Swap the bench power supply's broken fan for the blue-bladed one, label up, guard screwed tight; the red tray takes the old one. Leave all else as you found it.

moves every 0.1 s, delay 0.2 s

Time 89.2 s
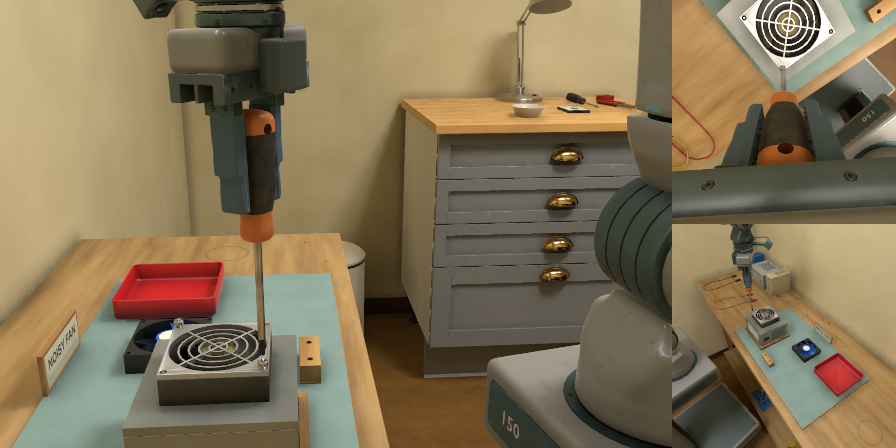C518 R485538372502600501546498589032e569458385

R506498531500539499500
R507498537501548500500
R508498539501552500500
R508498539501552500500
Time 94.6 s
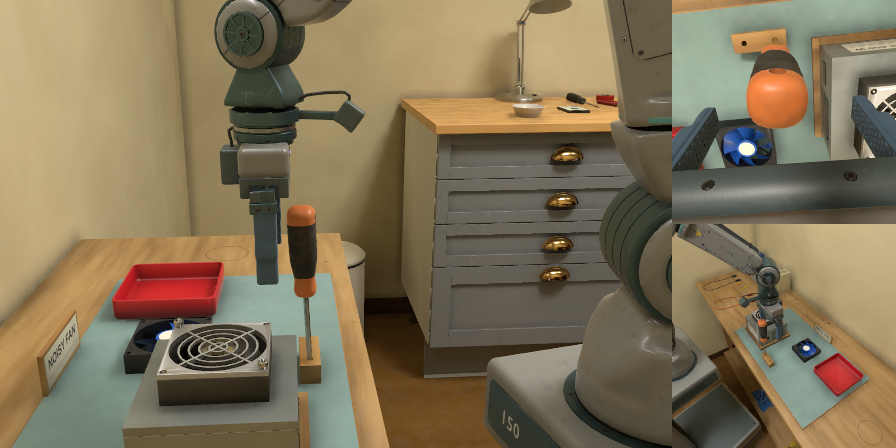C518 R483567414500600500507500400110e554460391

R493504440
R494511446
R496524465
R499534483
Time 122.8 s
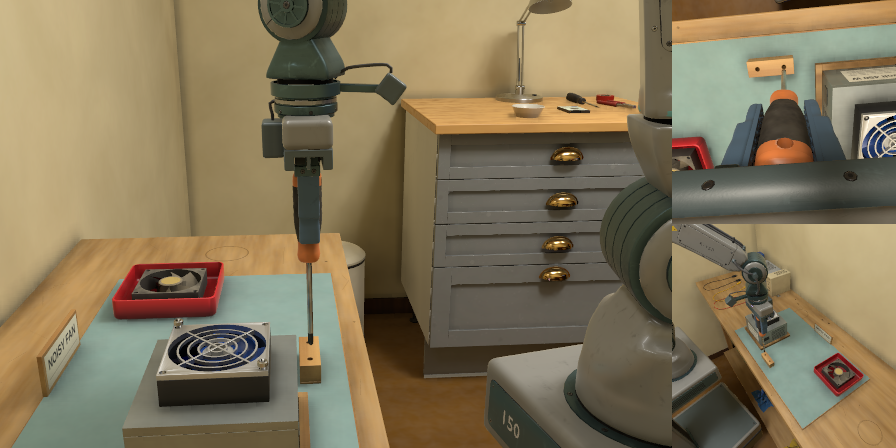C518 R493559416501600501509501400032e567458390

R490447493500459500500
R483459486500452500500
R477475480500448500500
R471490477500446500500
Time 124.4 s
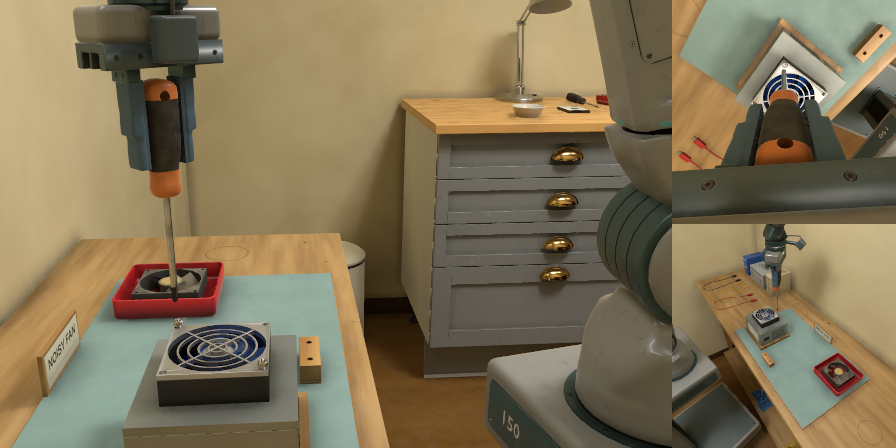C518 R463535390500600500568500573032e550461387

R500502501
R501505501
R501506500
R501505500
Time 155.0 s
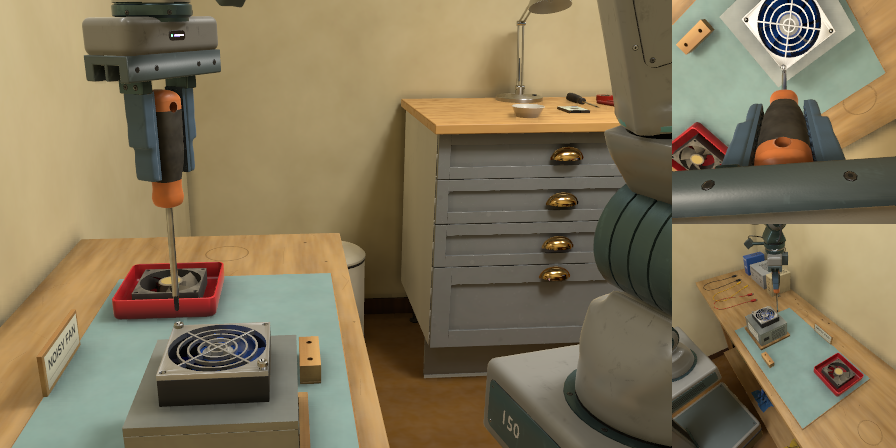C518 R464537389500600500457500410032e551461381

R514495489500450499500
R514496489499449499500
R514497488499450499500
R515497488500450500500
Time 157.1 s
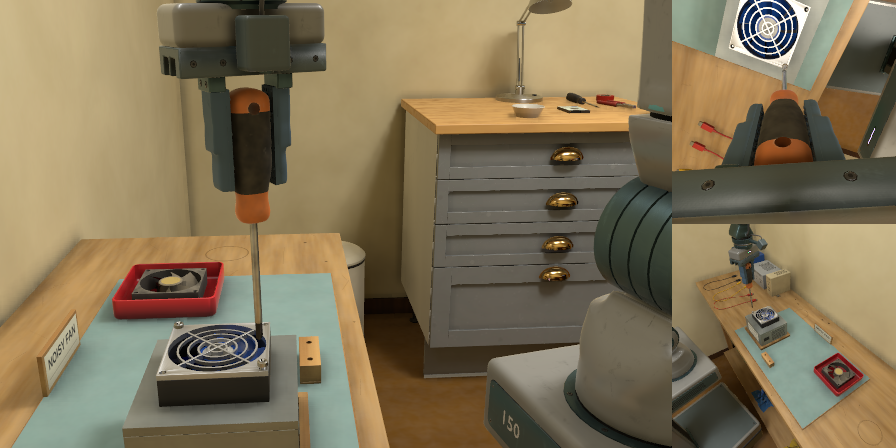C518 R485535372500600500586500551032e570457386

R501506500
R501506500
R501505500500500501500
R501505500
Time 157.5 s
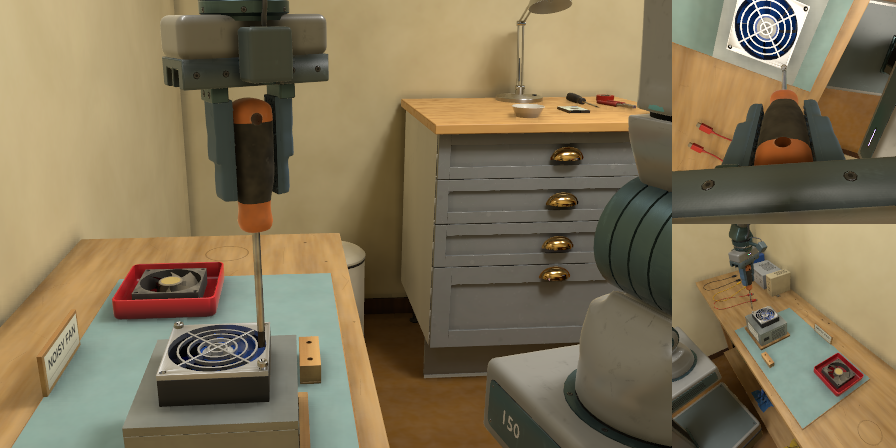C518 R485537372500600500586500551032e570457386

R500505500
R500506500
R500506500
R500505500
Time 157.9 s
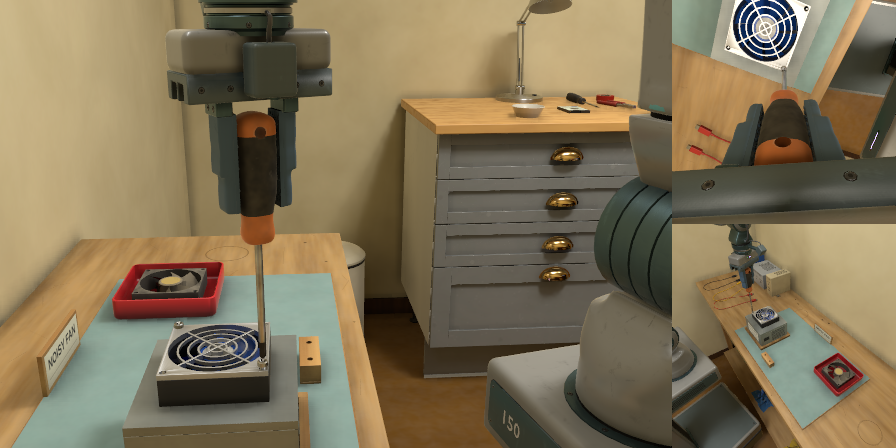C518 R486539372499600500586500551032e570457386

R500500500
hold
hold
hold
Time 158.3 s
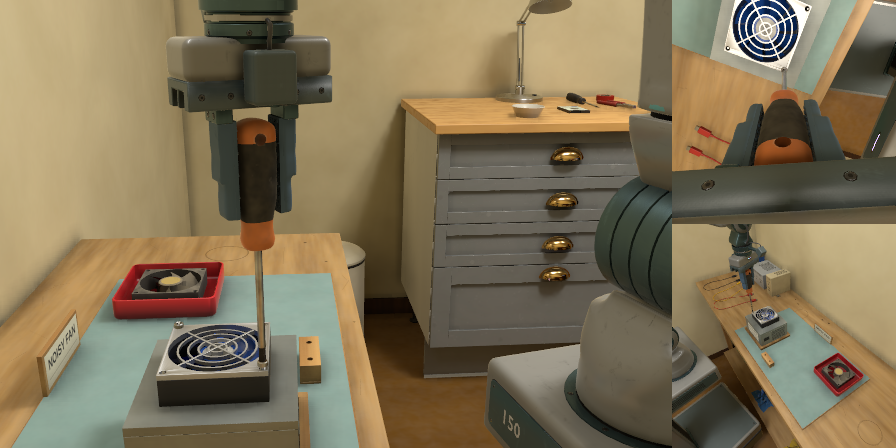C518 R486540371499600500586500551032e570457386

hold
hold
R500501500500524500500
R500502500500548500500
R501502500500556499500
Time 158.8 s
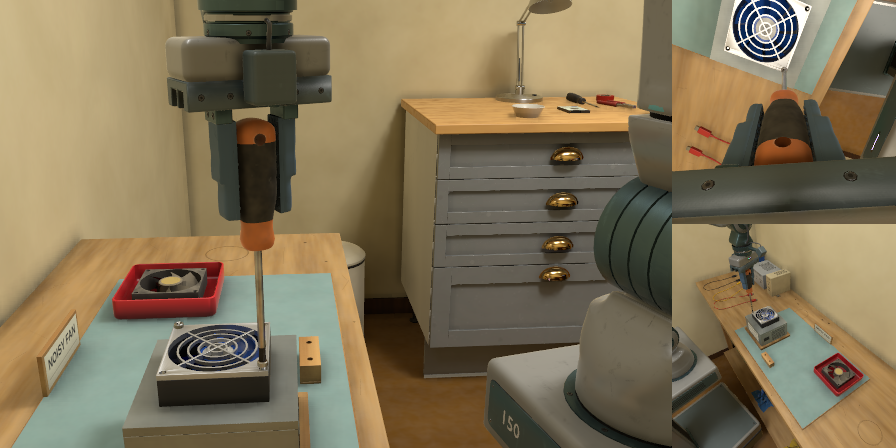C518 R486540371499600500586500551032e570458386

R501502500500557499500
R501502500500558499500
R501502500500558499500
R501502499500557499500
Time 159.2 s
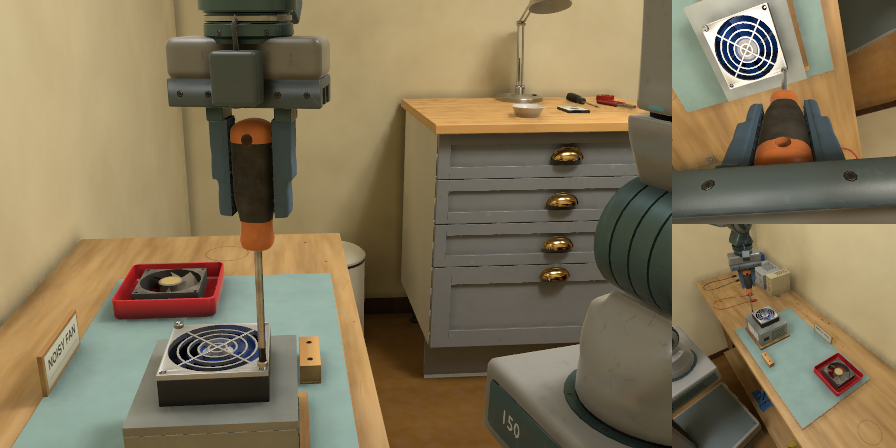C518 R486540372500600501599500487032e570457385

R501502499501557499500
R501502499500557499500
R501502499500558500500
R500502499500558500500
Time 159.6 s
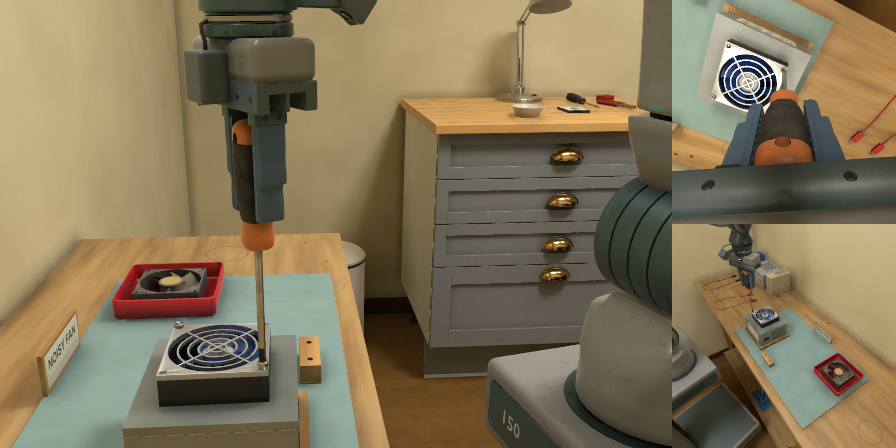C518 R486540371500600501545500411032e570458385

R500502499500557499500
R500502500499557499500
R500502500500558500500
R500502499500558500500
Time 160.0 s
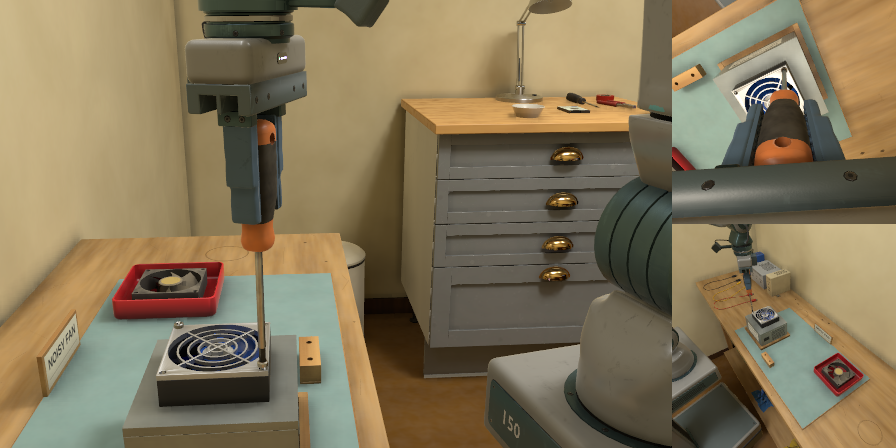C518 R486540371500600500462500408032e570458385

R499502499500557499500
R499502500500557499500
R500502500500558500500
R500502500500558500500
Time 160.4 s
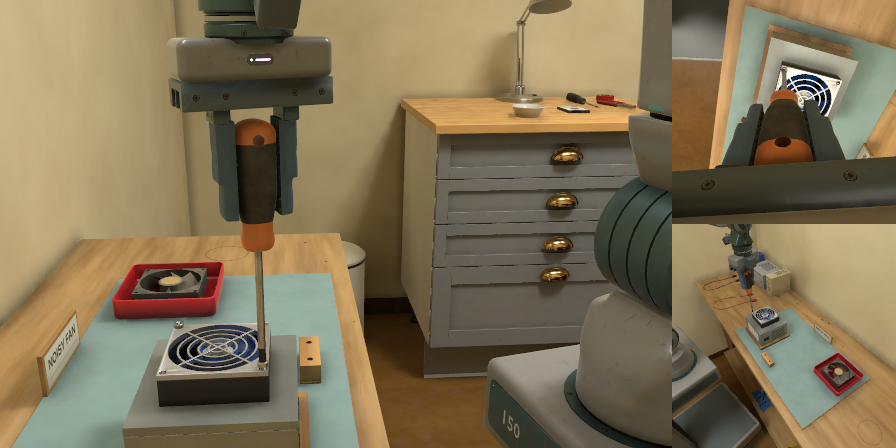C518 R486540371500600499405500468032e570458385

R500502500500553500500
R499502500500533500500
R500502500500512500500
hold
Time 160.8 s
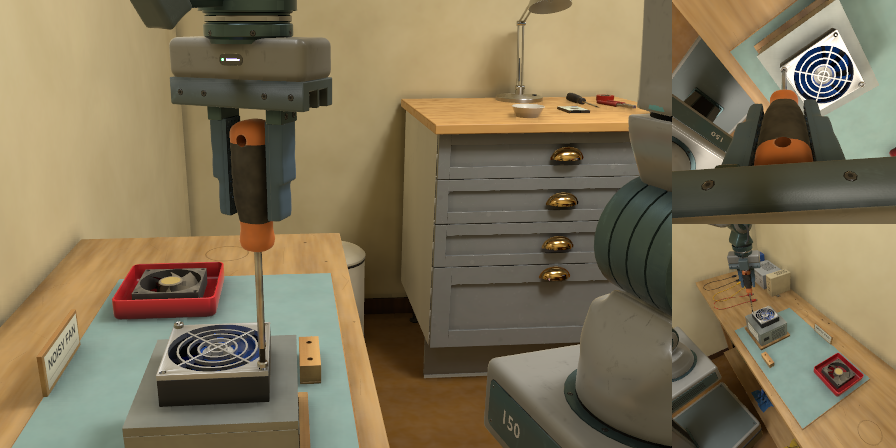C518 R486540371499600499413500549032e570458385

hold
R499498500
R499495500500496500500
R500495500500476500500
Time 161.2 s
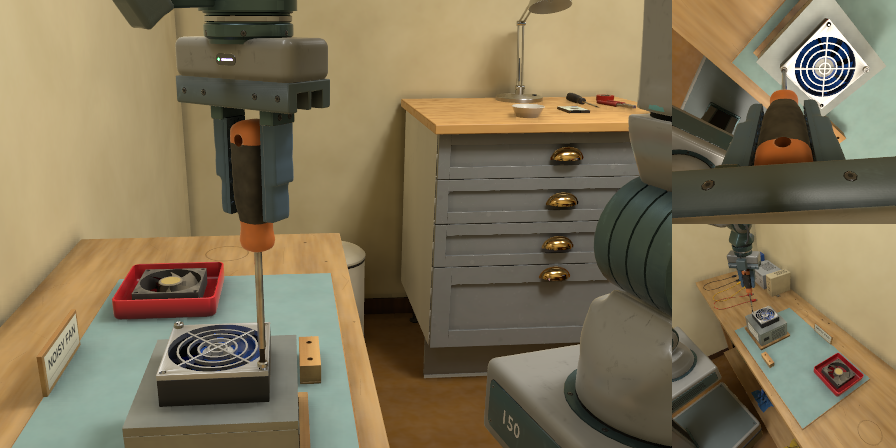C518 R486540371499600499419500558032e570458385

R501498500500454500500
R501500500500444500500
R501500500500443500500
R501499500500443500500
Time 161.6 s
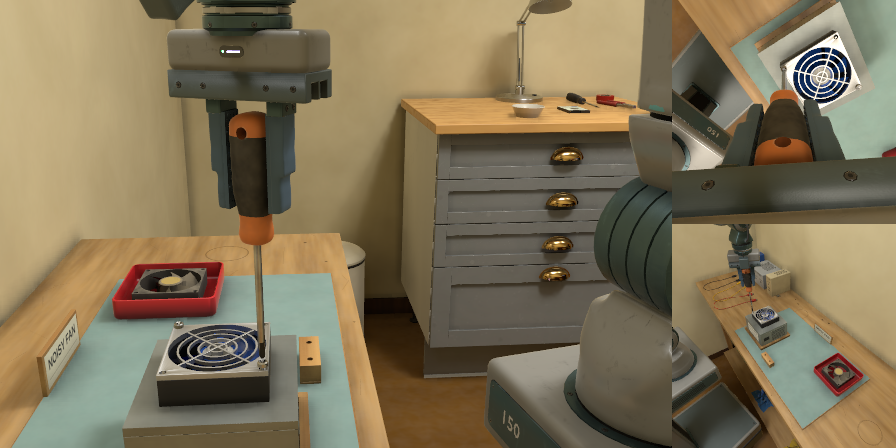C518 R486539371500600499404500527032e570458386

R500499500500443500500
R500500500500442499500
R501500501500442499500
R501500501499442500500
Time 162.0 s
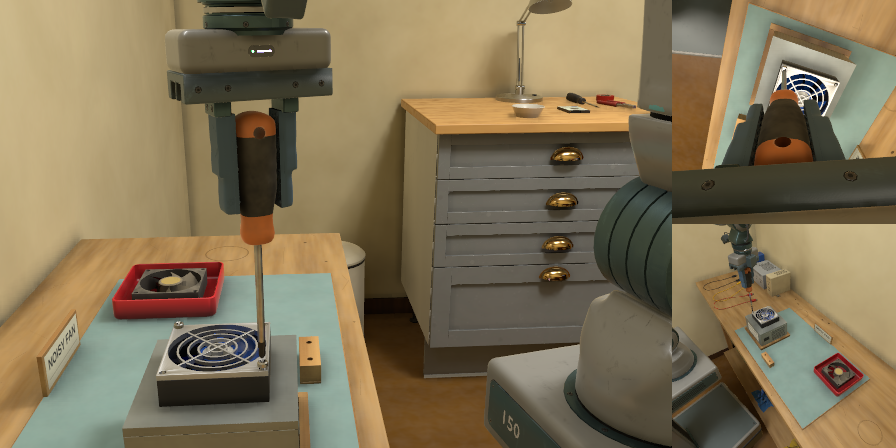C518 R486539371500600500417500444032e570457386

R501500501499442500500
R500500501500443500500
R499500501500443500500
R500499500500442500500
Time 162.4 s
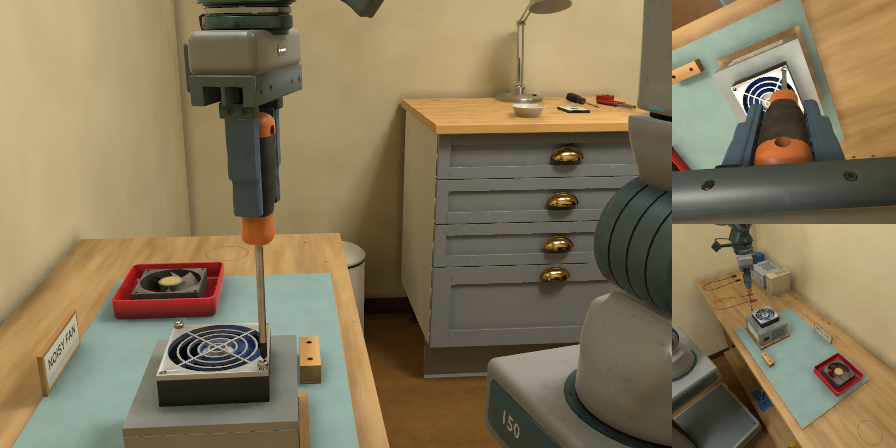C518 R486539371501600500489500401032e570458385

R500499501500442500500
R500500501500442501500
R499500501500442500500
R499500500500442500500
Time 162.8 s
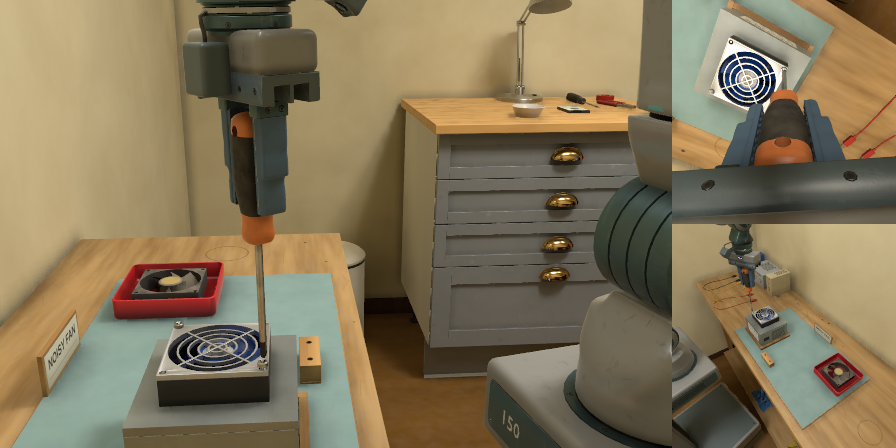C518 R486539371501600501569500427032e570458385

R499500500500442500500
R500499500499443500500
R499499500499443500500
R499500500500442501500
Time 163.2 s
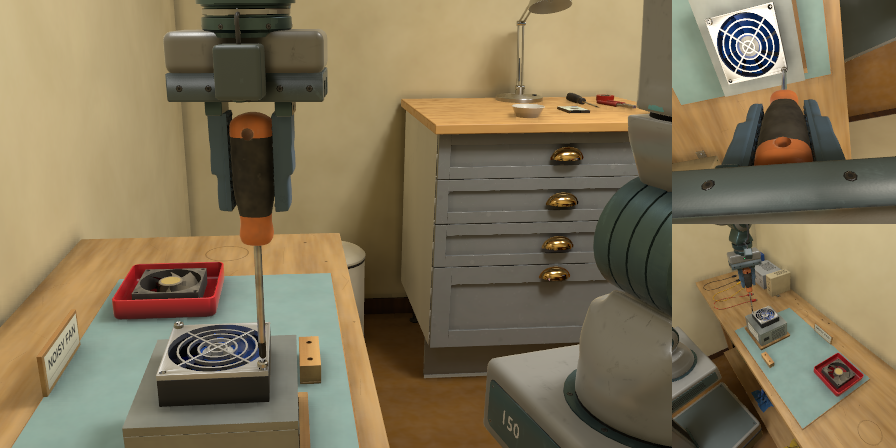C518 R486539372500600501600500506032e570458385

R499501499500446501500
R500503499500466500500
R500506500
R500505500500498500500
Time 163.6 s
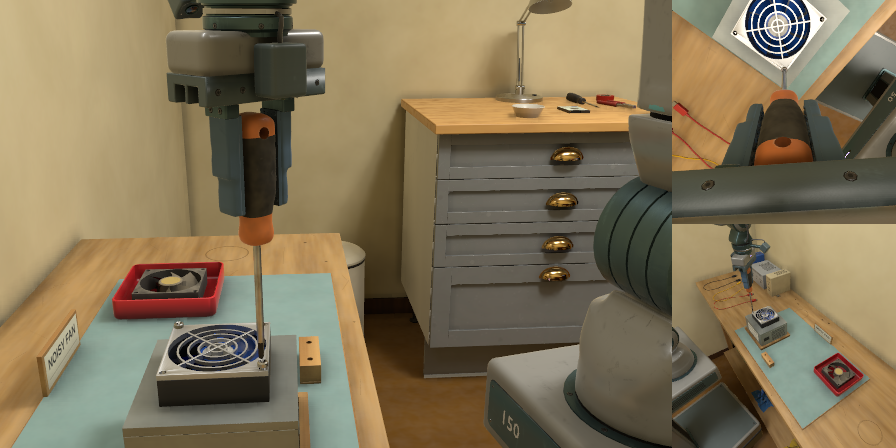C518 R486539371499600501562500579032e571457386

hold
hold
R500502501500525500500
R500502501500549500500
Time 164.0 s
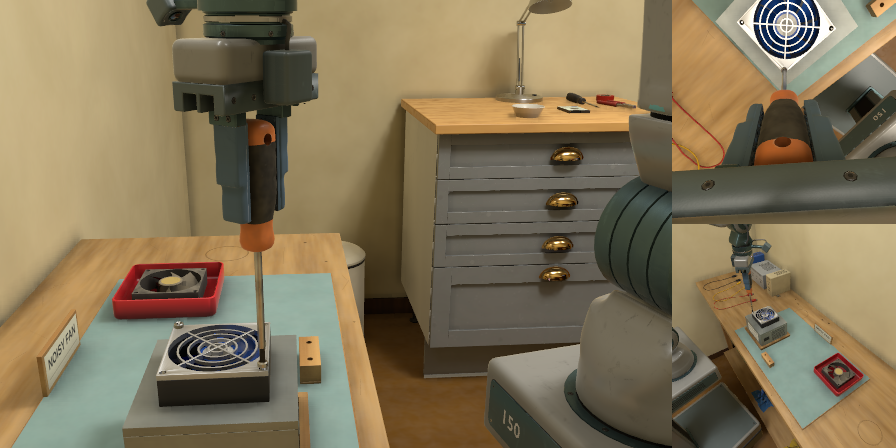C518 R486540371499600500553500585032e570457385

R501502501500558500500
R501502501500558500500
R501502500500559500500
R500502500501559499500
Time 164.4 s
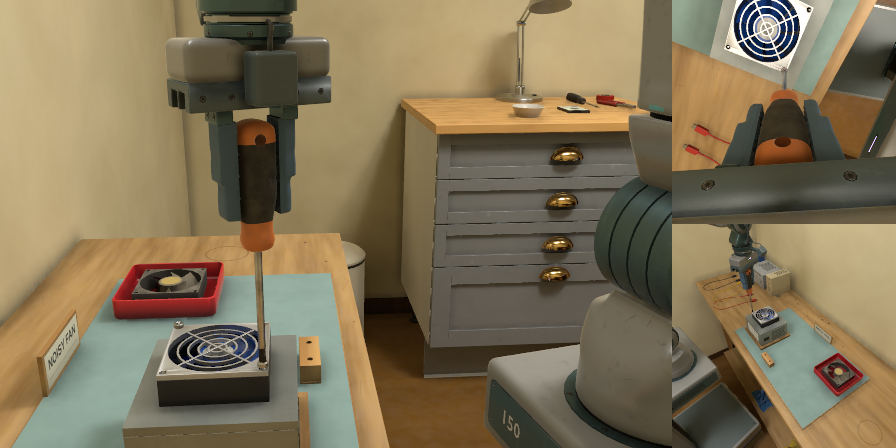C518 R486540372499600500585500553032e570457386

R500502500500559499500
R501502500500559500500
R501502500500559500500
R500502499500559499500
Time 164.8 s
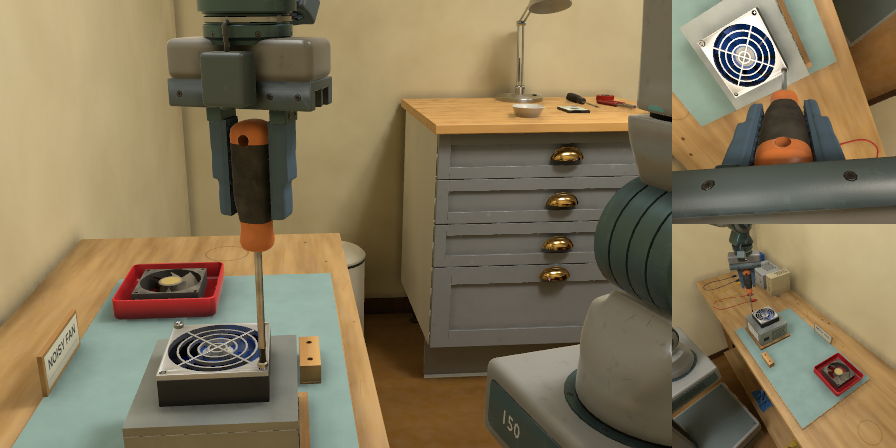C518 R486541372500600501591500459032e570458385

R500502499500559499500
R500502499501559500500
R500502499500559500500
R500502500500559500500
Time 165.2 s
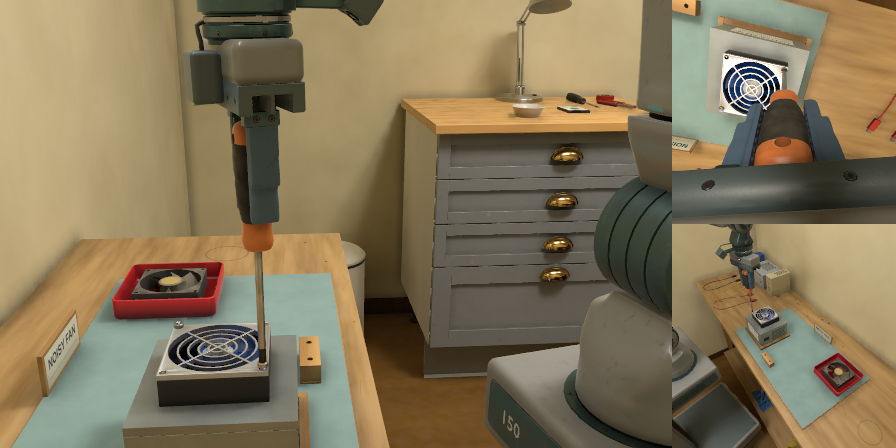C518 R486541371501600500538500408032e570458385

R500502500500559500500
R500502499500559500500
R499502500500559500500
R499502500500558500500
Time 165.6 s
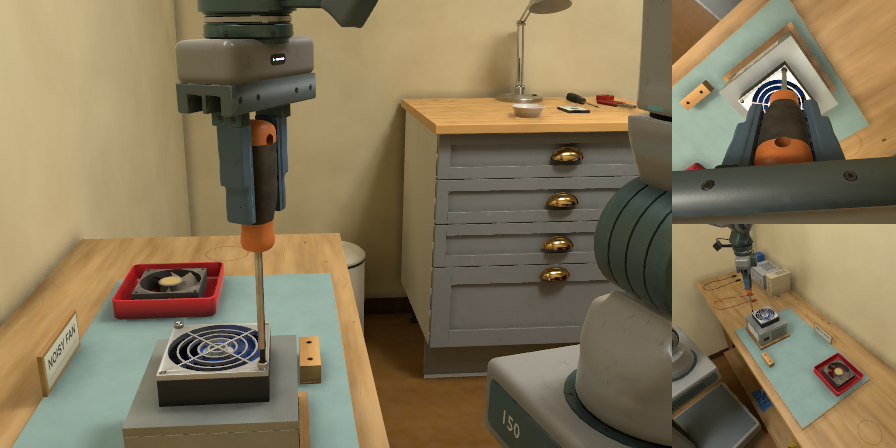C518 R486541371501600499445500417032e570458385

R499502500500558500500
R499502500500559500500
R499502500500559500500
R499502500500555500500
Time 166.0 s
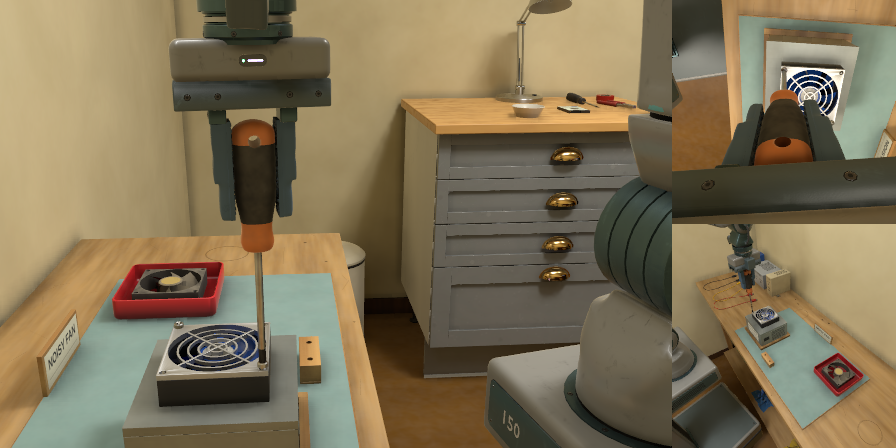C518 R486541371500600499403500477032e570458385

R499499500500535500500
R499495500500509500500
R500495500500479500500
R501497500500455500500
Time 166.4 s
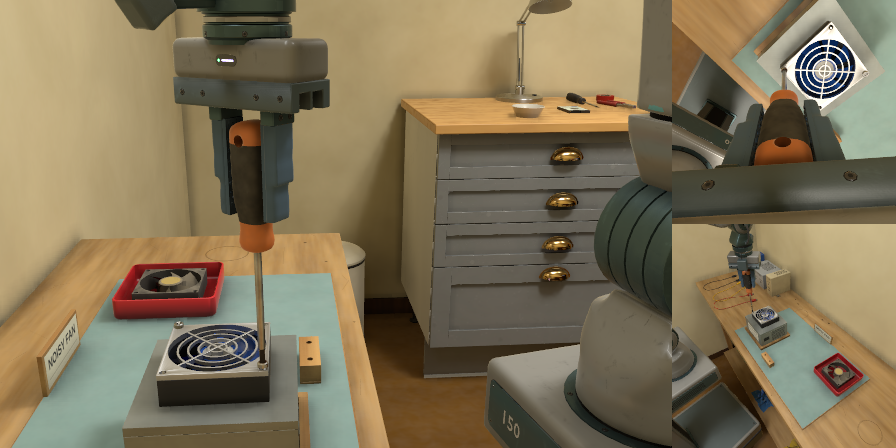C518 R486541371500600499416500554032e570458385

R501499500500445500500
R501500500500443500500
R501500500500442500500
R501500500500442500500
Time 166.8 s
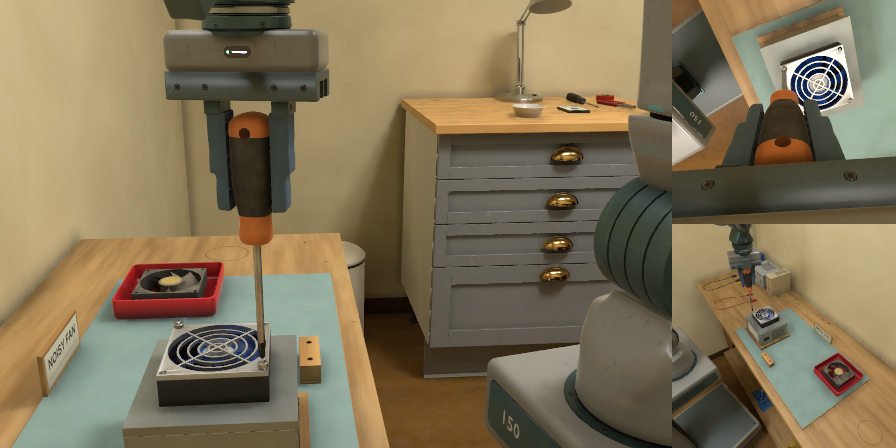C518 R486539371500600499401500517032e570458385

R500500500499442500500
R501500501499442500500
R500500501500442500500
R500499501500443500500
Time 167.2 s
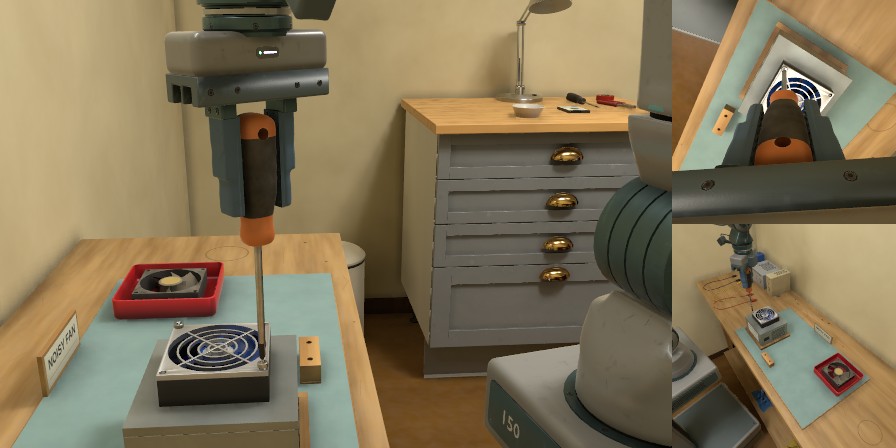C518 R486539371501600499431500428032e570458385

R500500501500443500500
R500500501500442500500
R500500501500442500500
R500499500500442500500
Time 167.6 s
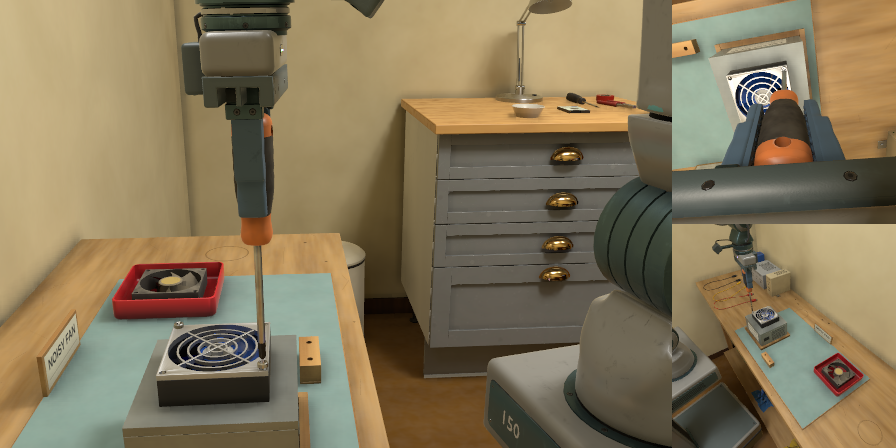C518 R486539371501600500510500401032e570458385

R500500500500442500500
R500500501500442500500
R499500501500442500500
R499499500499443501500
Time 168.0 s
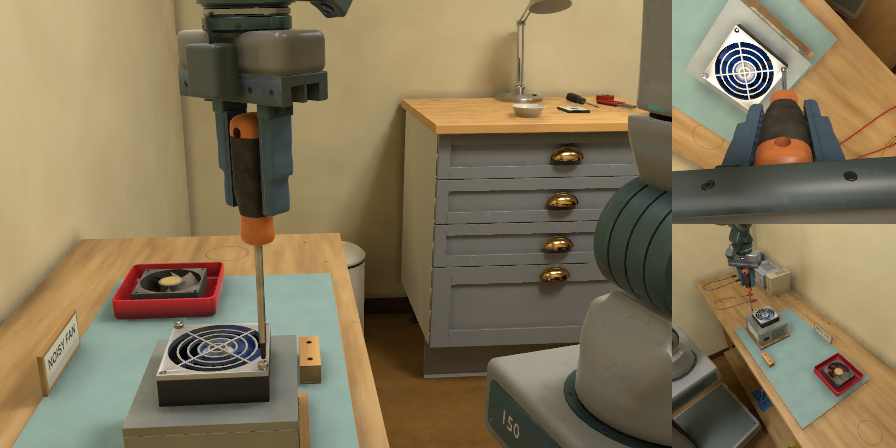C518 R486539371501600501583500444032e570458385

R499499500499443501500
R500500500500442500500
R499500500500442500500
R499500499500446500500
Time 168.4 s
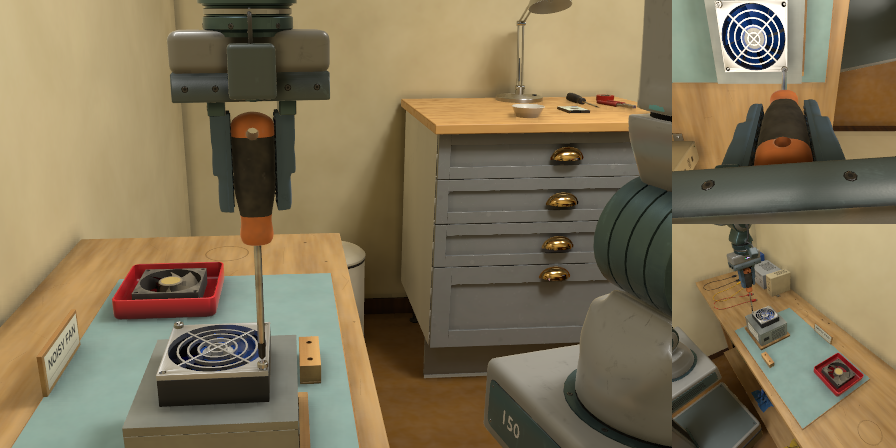C518 R486539372499600501596501527032e570457386

R500503500500466500500
R500506500500488500500
R500505500
hold
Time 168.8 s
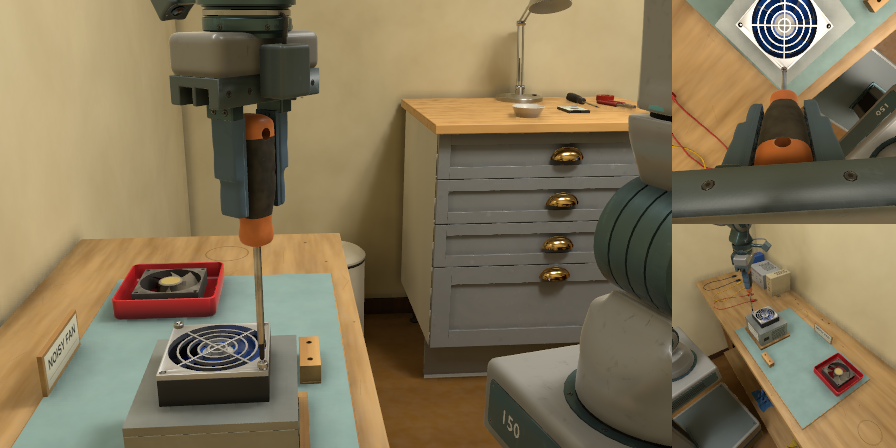C518 R486540371499600501554500584032e570458385

hold
R500502500500524500500
R500502501500548500500
R500502501501558500500
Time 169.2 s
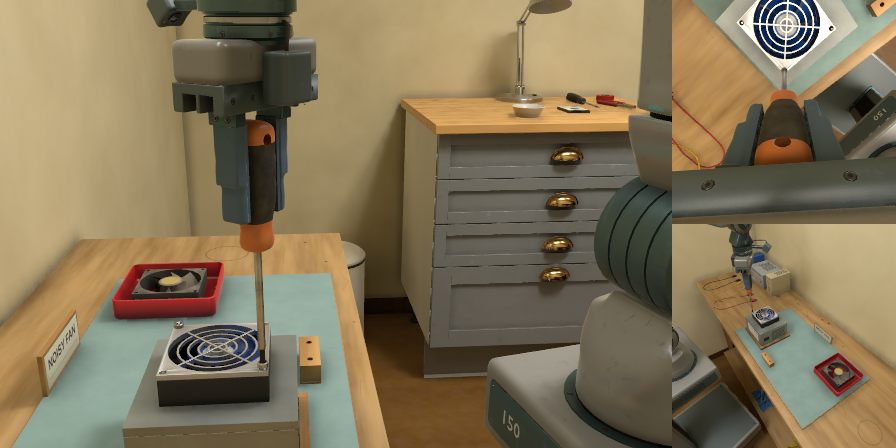C518 R486541371499600500556500583032e570457385

R500502500501559500500
R501502500500559500500
R501502501500559500500
R500502500500559500500
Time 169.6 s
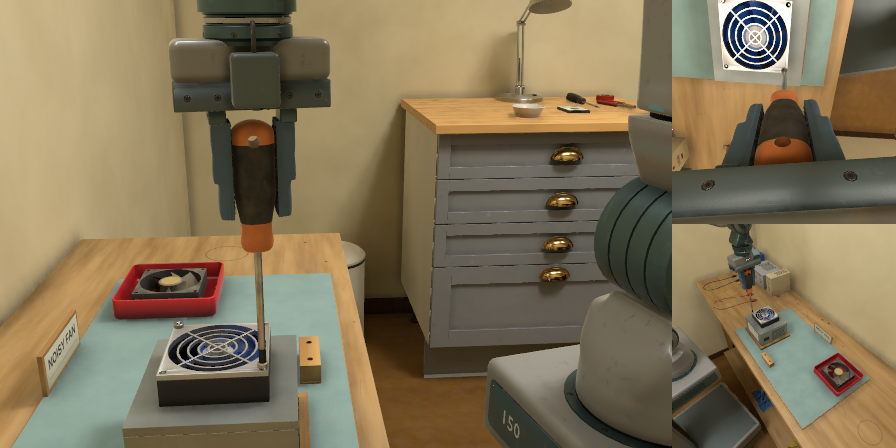C518 R486541371500600501599500513032e570458385

R500502500500559499500
R500502500500559500500
R501503499500559500500
R500502499501559500500
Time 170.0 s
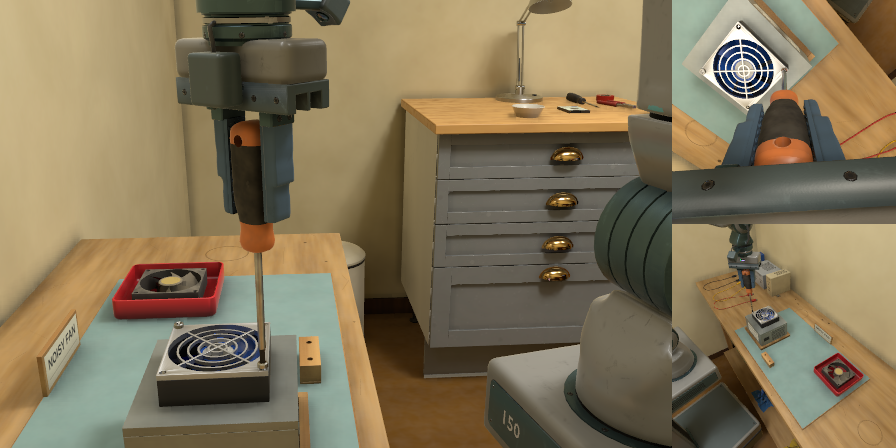C518 R486541372501600501581500441032e569458385

R500502499500559499500
R500502500500559500500
R500503499500558500500
R500503499500558500500
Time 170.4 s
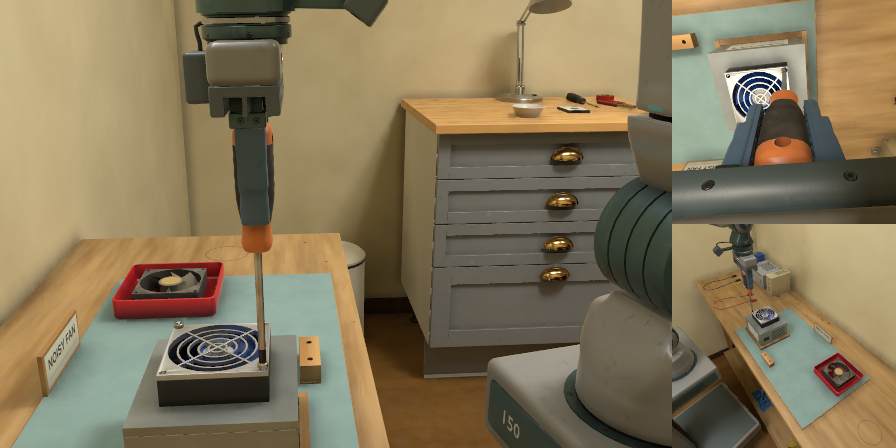C518 R486541371501600500496500400032e569458385

R499503499500559500500
R499503500500559500500
R499503500500559500500
R499503500500559500500
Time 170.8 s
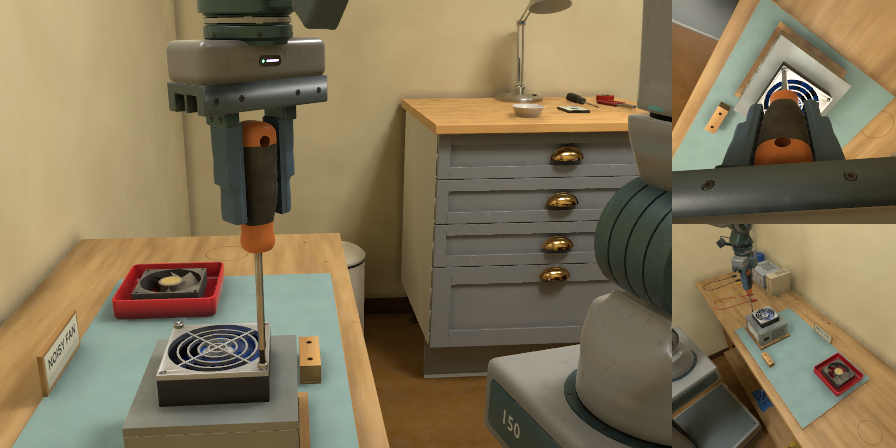C518 R486541371501600499421500439032e570458385

R499503500500559500500
R499503500500559500500
R499502500500555500500
R499499500500535500500
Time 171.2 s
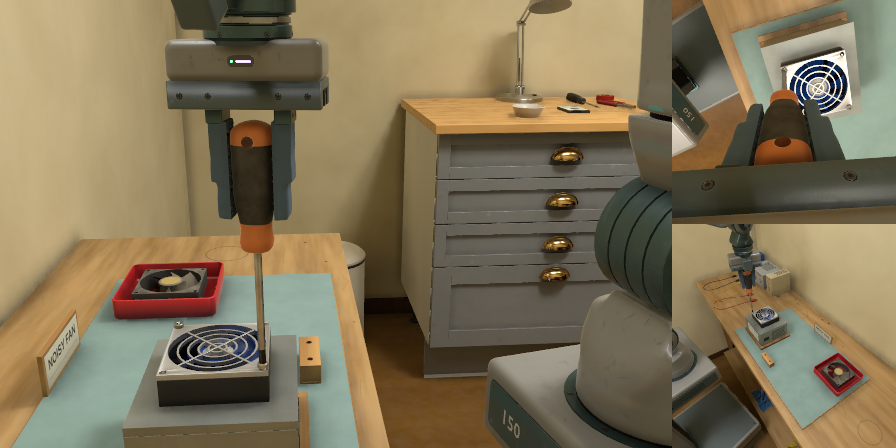C518 R486541371500600499402500521032e570458385

R499495500500509500500
R500495500500479500500
R501498500500455500500
R501500500500444500500
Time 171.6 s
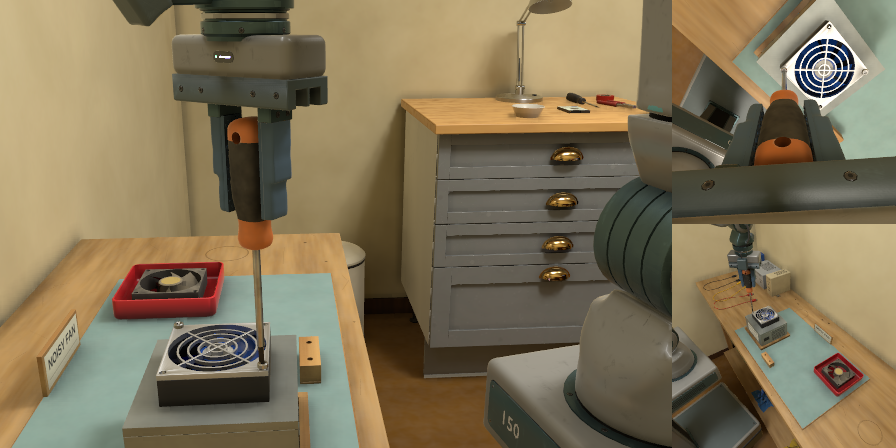C518 R485540371500600499415500553032e570458385

R501499500500442500500
R501499500500443500500
R501500500500443500500
R500500500499442500500
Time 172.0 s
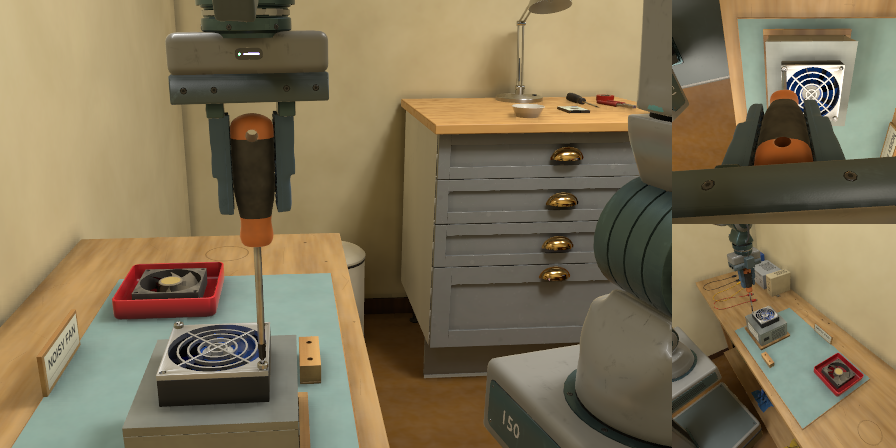C518 R486539371501600499404500473032e570458385

R500500501499442500500
R500500501500442500500
R501500501500442500500
R501499500500442500500
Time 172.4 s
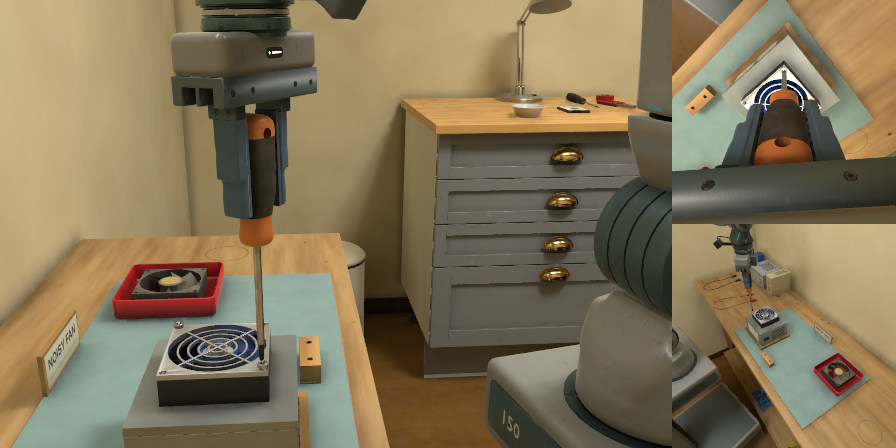C518 R486539371501600499448500414032e570458385

R500499501500443500500
R500500501500443500500
R500500501500442500500
R500500500500442500500
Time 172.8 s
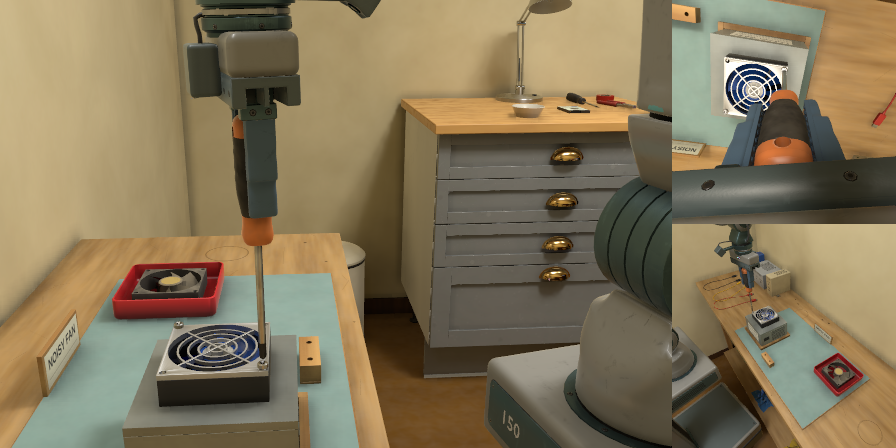C518 R486539371501600501542500409032e570458385

R499500500500442500500
R499500500499442500500
R499499501499442500500
R499499501500442501500
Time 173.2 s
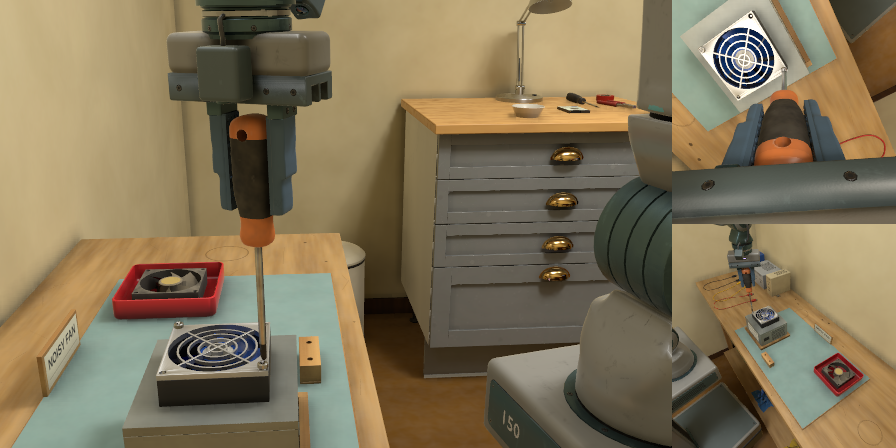C518 R486540371501600501596500474032e570458385

R499500500500443501500
R500500499500443500500
R500500499500446500500
R500503500500466500500
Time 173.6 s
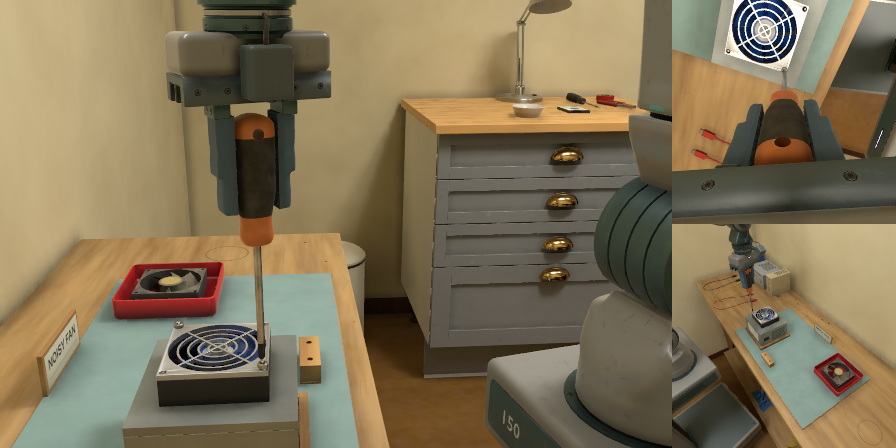C518 R486539372499600501588500547032e570457385

R500507500500488500500
hold
R500502500500500500500
hold
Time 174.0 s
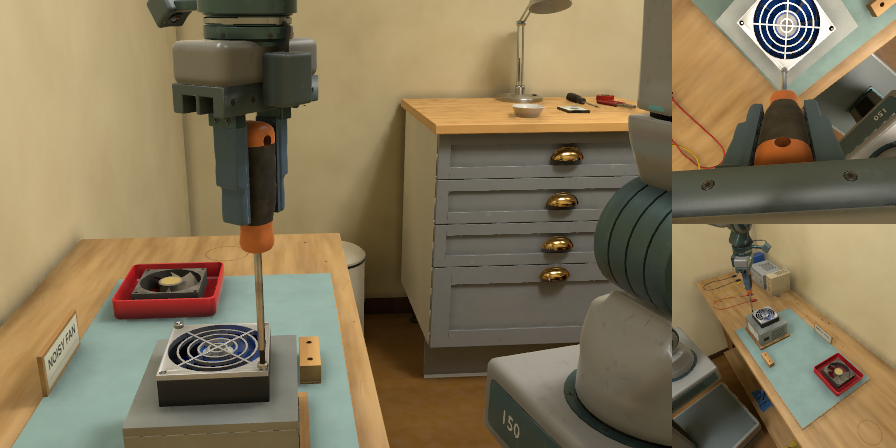C518 R486541371499600501553500585032e570458385

hold
R500502501500524500500
R501502501500549500500
R501503501500558500500
R501503501500558500500
R500503500500559499500
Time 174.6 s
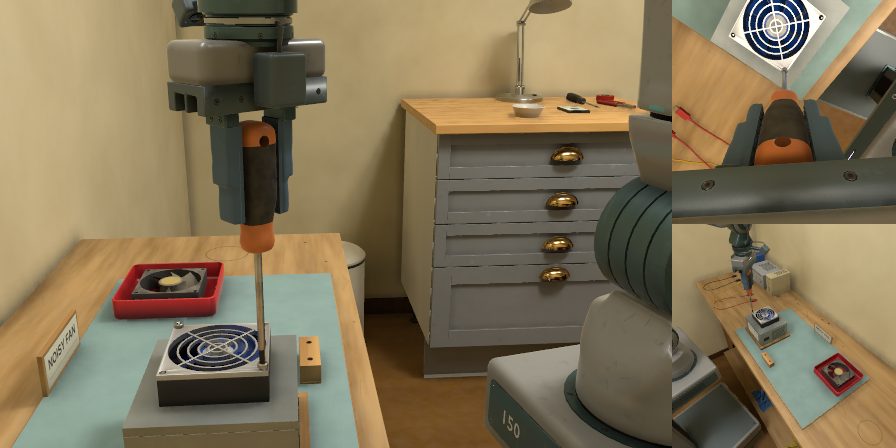C518 R486541371499600501579501562032e570457385

R500503500501559499500
R501503500501559499500
R501503500500559500500
R501503500500559500500
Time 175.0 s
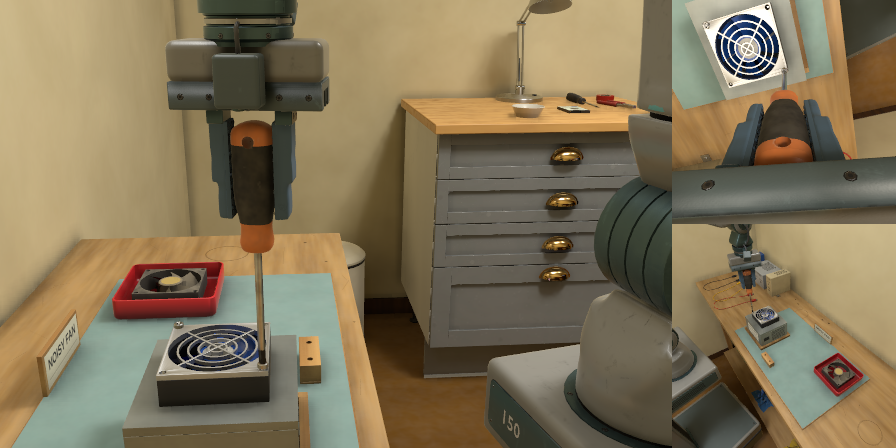C518 R486541372500600501598500480032e570458385

R501503499500559499500
R500503499500559499500
R500503499500559499500
R500503499500559500500
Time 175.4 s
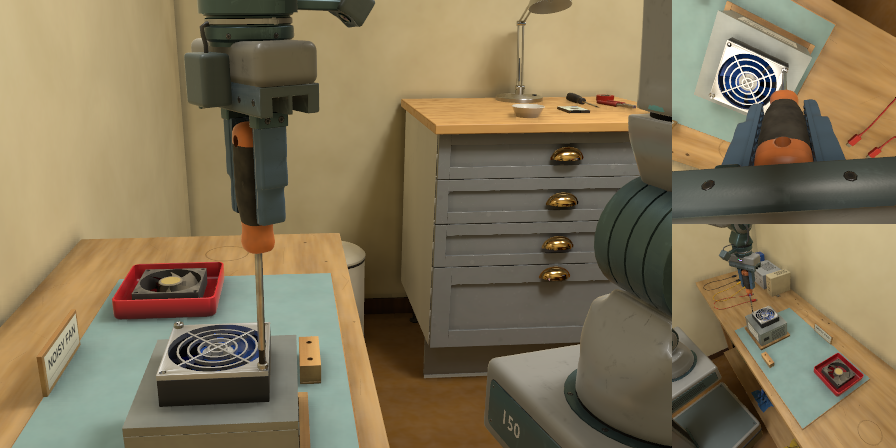C518 R486541371500600501557500418032e570458385

R500503499500559500500
R500503499500559500500
R500503499500559500500
R499503500500559500500
